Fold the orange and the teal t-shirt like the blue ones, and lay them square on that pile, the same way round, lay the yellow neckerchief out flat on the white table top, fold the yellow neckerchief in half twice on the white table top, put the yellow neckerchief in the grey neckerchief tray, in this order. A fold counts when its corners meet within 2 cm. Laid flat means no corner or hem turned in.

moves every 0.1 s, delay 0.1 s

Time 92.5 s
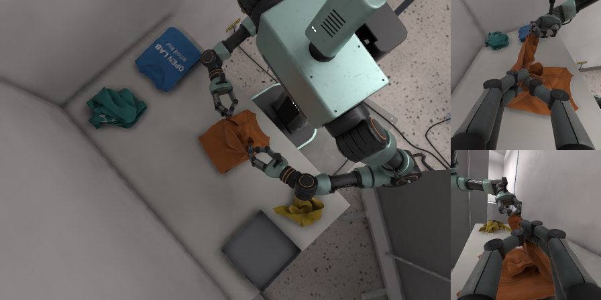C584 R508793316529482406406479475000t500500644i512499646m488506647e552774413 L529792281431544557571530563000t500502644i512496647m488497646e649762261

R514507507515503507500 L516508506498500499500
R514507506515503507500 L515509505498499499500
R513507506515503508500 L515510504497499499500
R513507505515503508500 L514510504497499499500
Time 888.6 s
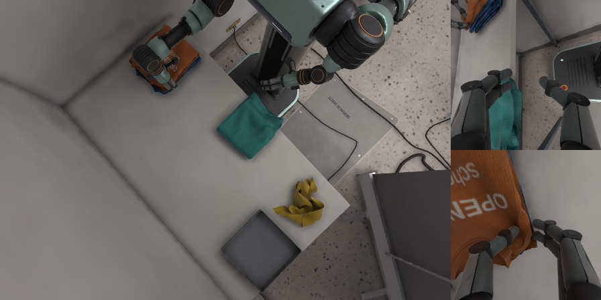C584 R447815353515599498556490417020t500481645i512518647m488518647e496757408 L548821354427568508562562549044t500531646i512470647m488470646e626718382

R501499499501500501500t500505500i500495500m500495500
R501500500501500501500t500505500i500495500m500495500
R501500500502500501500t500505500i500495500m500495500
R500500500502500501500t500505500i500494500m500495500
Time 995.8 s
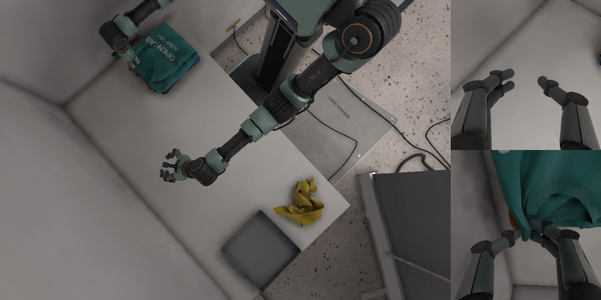C584 R410808374495600505566507425010t500486643i512513645m488514645e474736420 L450794268437577514521500598038t500528646i512473646m488473647e546730309

R501487500m500501501
R501485500t500492501i500509501m500508501
R501485501
R501486501
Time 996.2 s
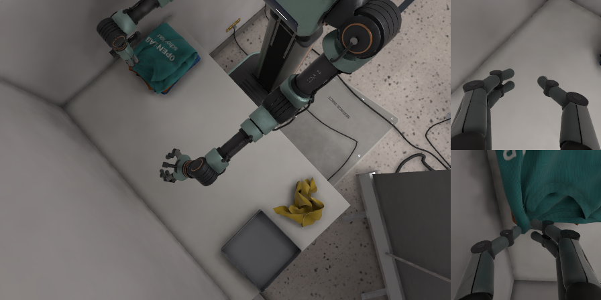C584 R409803373495600505566507425016t500483645i512516646m488516646e474736421 L450794268437577514521500598038t500528646i512473646m488473647e546730309

R501490500i500503500
hold
hold
hold
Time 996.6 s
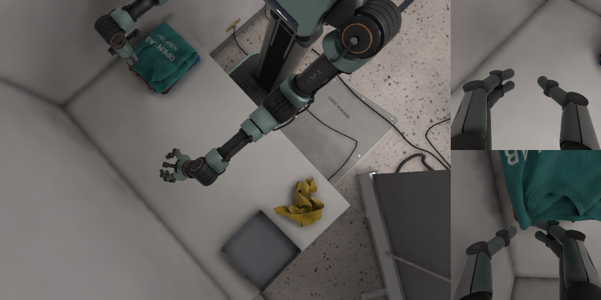C584 R410799374495600505566507425029t500476645i512523646m488523647e474736422 L450794268437577514521500598038t500528646i512473646m488473647e546730309

R503498499
R505496497500501499500
R510494495500503498500
R514493491500505498500
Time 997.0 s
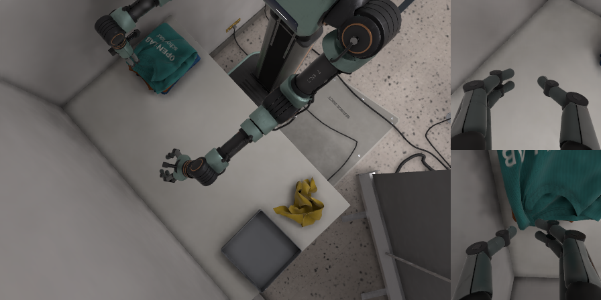C584 R411798373496600505565506425030t500476645i512523646m488523647e474736421 L450794268437577514521500598038t500528646i512473646m488473647e546730309

R520492488500506497500
R524491484500508496500
R526492484501508495500
R527495483500508495500
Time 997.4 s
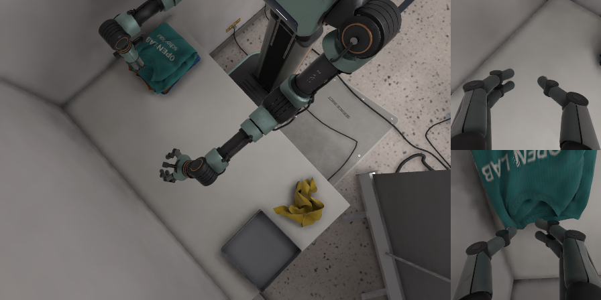C584 R419795367501600505558503419030t500476645i512523646m488523647e478737418 L450794268437577514521500598038t500528646i512473646m488473647e546730309

R527498483500508496500
R527500484500507497500
R528501484500507497500
R528502485500507497500
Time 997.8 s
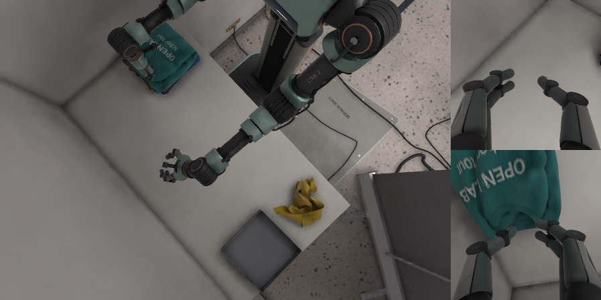C584 R430795360507600505549501413030t500476645i512523646m488523647e484738412 L450794268437577514521500598038t500528646i512473646m488473647e546730309

R524503488500506498500
R519503490500504498500
R512502494500503499500
R507501497
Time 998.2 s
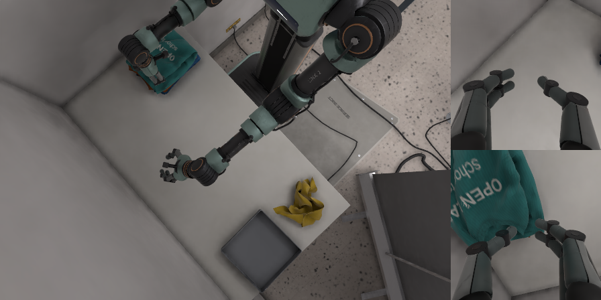C584 R439796355510599504542499409030t500476645i512523646m488523647e492738407 L450794268437577514521500598038t500528646i512473646m488473647e546730309

R504500499
hold
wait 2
R501501501
R501503502
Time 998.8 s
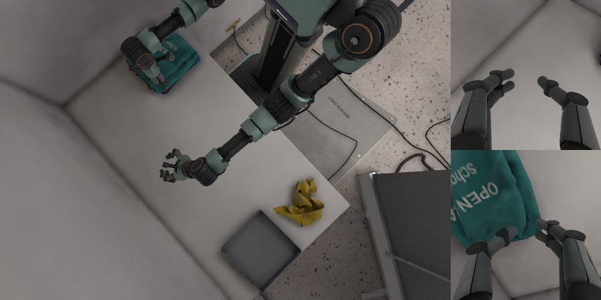C584 R440797355510599504542499409030t500476645i512523646m488523647e493738406 L450794268437577514521500598038t500528646i512473646m488473647e546730309

R502506503500500501500
R502509504499500502500
R502511504499500502500
R502511505499500503500
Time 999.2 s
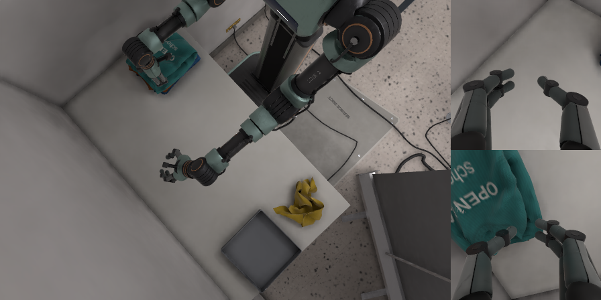C584 R440799355509600504542500409030t500476645i512523646m488523647e494739407 L450794268437577514521500598038t500528646i512473646m488473647e546730309

R502511504
R502511503499500503500
R501511501
R501511501
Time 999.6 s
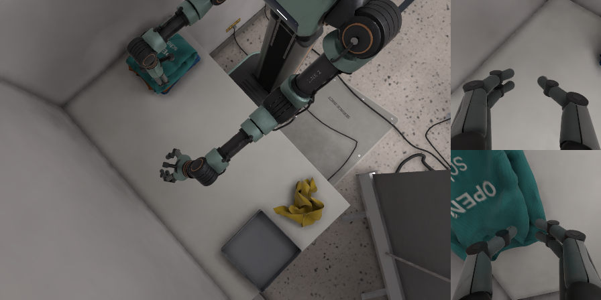C584 R441804357506600503542500409030t500476645i512523646m488523647e496739409 L450794268437577514521500598038t500528646i512473646m488473647e546730309

R500511500
R500511500
R501508501
R501505501
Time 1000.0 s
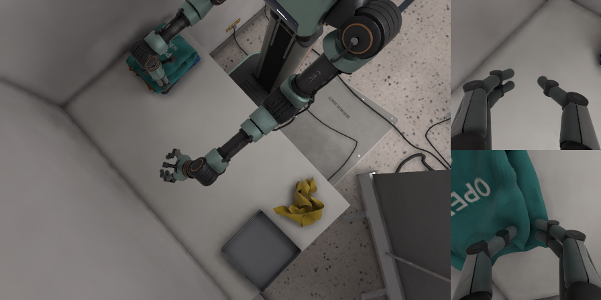C584 R441809357505600503542500409030t500476645i512523646m488523647e496739409 L450794268437577514521500598038t500528646i512473646m488473647e546730309

hold
hold
hold
R500501501t500505500i500495500m500494500
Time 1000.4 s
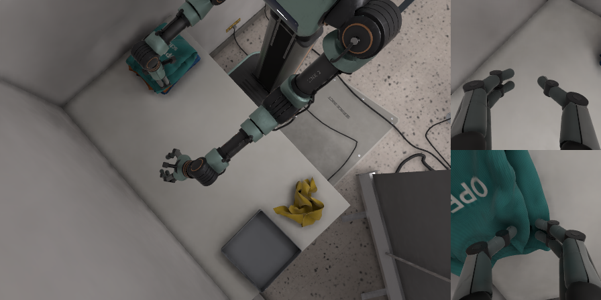C584 R441811357505600502542500409030t500476645i512523646m488523647e496739409 L450793268437577514521500598038t500528646i512473646m488473647e546730309

R500502501
R500503501t500505500
R501502501t500505500i500495500m500494500
R501501502t500505500i500495500m500494500
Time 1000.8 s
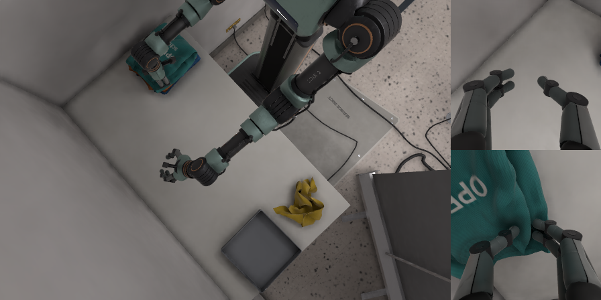C584 R441812357505600502542500409020t500481645i512518646m488518647e495739409 L450794268437577514521500598038t500528646i512473646m488473647e546730309

Rt500505500i500495500m500494500
R500500502t500505500i500495500m500494500
Rt500505500i500495500m500494500
Rt500505500i500495500m500494500
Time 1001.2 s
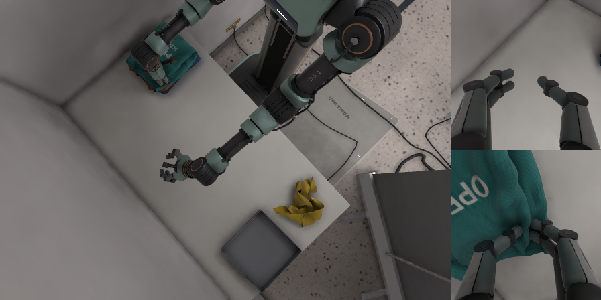C584 R440812357505600502542500409009t500486646i512513647m488511647e495739409 L450794268437577514521500598038t500528646i512473646m488473647e546730309

Rt500505500i500495500m500494499
Rt500506500i500495500m500493499
Rt500506499i500494499m500493499
Rt500507499i500493499
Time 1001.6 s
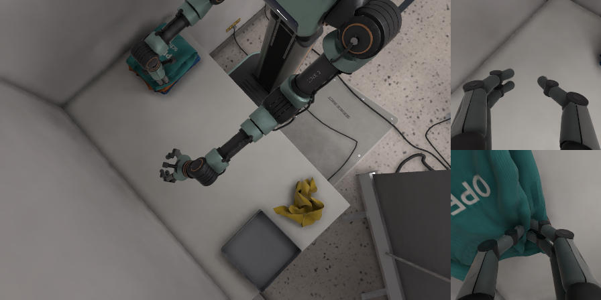C584 R440812357505600502542500409002t500490647i512510647m488507647e495739409 L450794268437577514521500598038t500528646i512473646m488473647e546730309

Rt500502499i500493499m500494499
Ri500493499
Ri500492498m500497498
Rt500516493i500490495m500489495
Rt500526486i500482490m500482490
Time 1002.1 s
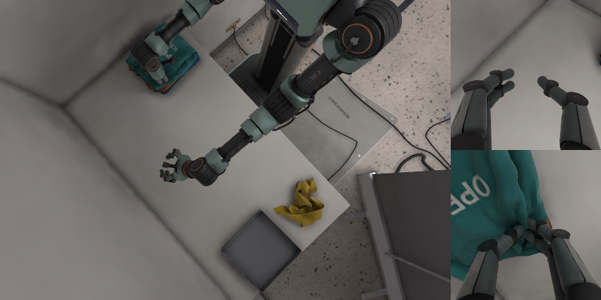C584 R440812357505600502542500409000t500488647i512506648m488505648e495739409 L450794268437577514521500598038t500528646i512473646m488473647e546730309

Rt500534480i500476486m500475486
Rt500532480m500476486
hold
Ri500478487
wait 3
R501498501
R501497501
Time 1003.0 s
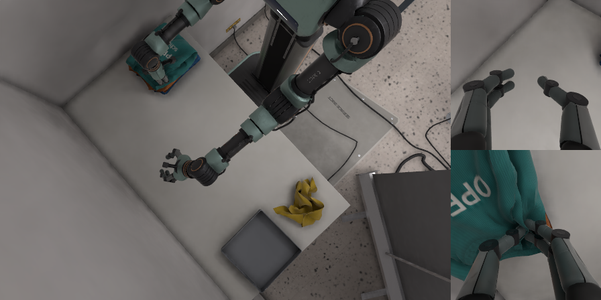C584 R440812357505600502541500409000t500491646i512505647m488504647e495739409 L450794268437577514521500598038t500528646i512473646m488473647e546730309

R501495500
R501493500
R501493499
R500493498
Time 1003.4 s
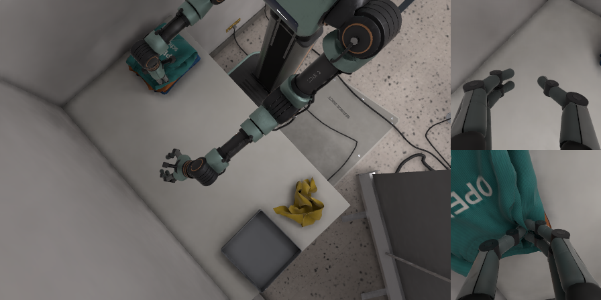C584 R440810357505600502541500409000t500492646i512505647m488504647e495739409 L450794268437577514521500598038t500528646i512473646m488473647e546730309

R500493497499499500500
R499494497498497499500
R499495496498497499500
R499496495498497499500
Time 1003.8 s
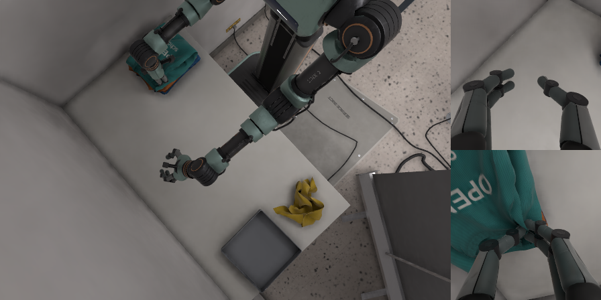C584 R440808356506600501544498410000t500492646i512505647m488504647e495739409 L450794268437577514521500598038t500528646i512473646m488473647e546730309

R499497494498497499500
R499498495498497499500
R499499496498498499500
R500499497
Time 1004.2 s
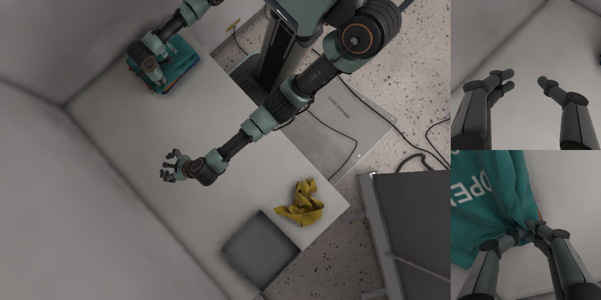C584 R439807353507600499547495412000t500492646i512505646m488504647e494739408 L450794268437577514521500598038t500528646i512473646m488473647e546730309

hold
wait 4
Ri500509499
hold
Ri500509499
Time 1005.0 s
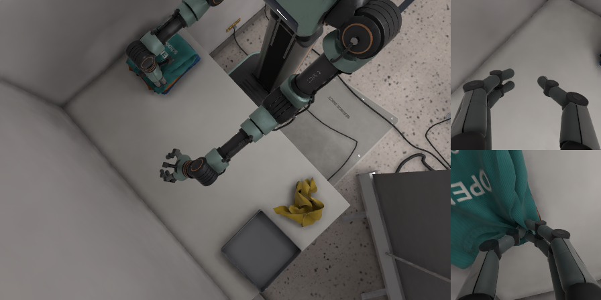C584 R439807353508600498547495412000t500492646i512506647m488504647e493739408 L450794268437577514521500598038t500528646i512473646m488473647e546730309

Ri500512500
Ri500510501
Ri500508500
hold
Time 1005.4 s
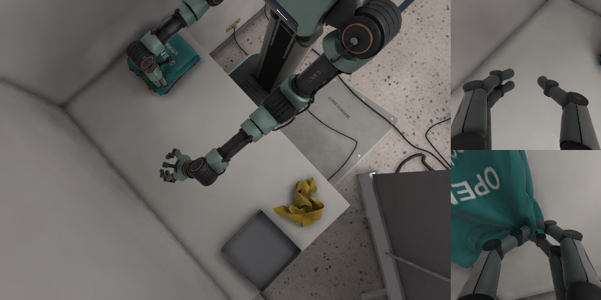C584 R439807353508600498547495412000t500499643i512521646m488507648e493739408 L450794268437577514521500598038t500528646i512473646m488473647e546730309

hold
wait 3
R500498500
R500496499
R500495498
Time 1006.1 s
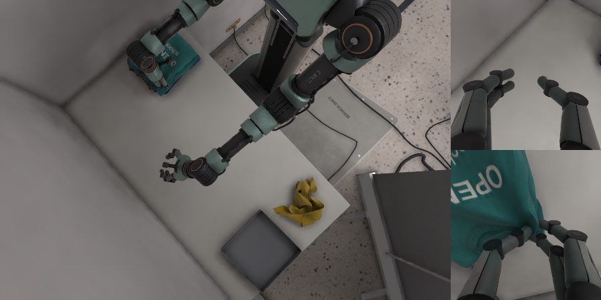C584 R439807353508600498547495412000t500501642i512525646m488507648e493739408 L450794268437577514521500598038t500528646i512473646m488473647e546730309

R500495497
hold
hold
hold
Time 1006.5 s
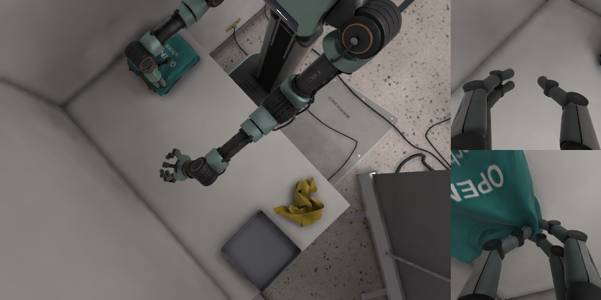C584 R439806352507600498547495412000t500501642i512525646m488507648e493738407 L450794268437577514521500598038t500528646i512473646m488473647e546730309

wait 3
R501499499t500493503i500496500m500496498
R502498498
Ri500496500
Ri500496500m500496498
